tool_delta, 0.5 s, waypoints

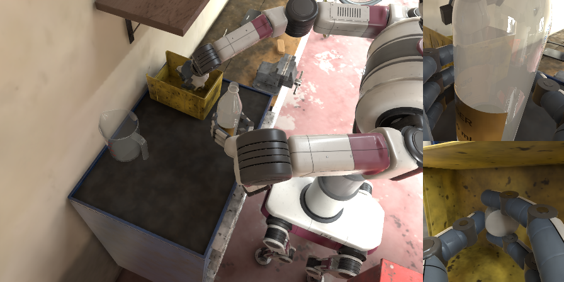R -43 881 857, -28 86 43, 83 44 -34, 26, tips 0 -15 142, 23 -3 144, 0 29 146, -23 -2 144. L 97 828 646, -30 0 95, 95 0 30, 67, tips 0 43 145, 23 -41 146, 0 -42 147, -23 -43 147. Camera 957, 4 83 56, 100 -5 0

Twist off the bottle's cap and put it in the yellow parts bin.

R496507526500500500508t500495500i500505500m500505500r500505500 L500500500500500500485t500482497i500508500m500509499r500510499
